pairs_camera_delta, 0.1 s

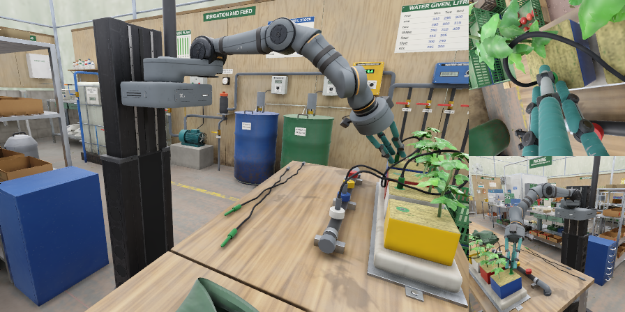R 503 -4 797, 65 66 39, -5 54 -84, 26. Base. Camera 320, 2 -97 -25

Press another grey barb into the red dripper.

position x=-5 y=-6 z=-3 rotation rx=+0.0 ry=+0.0 rz=+0.1 grip=+14
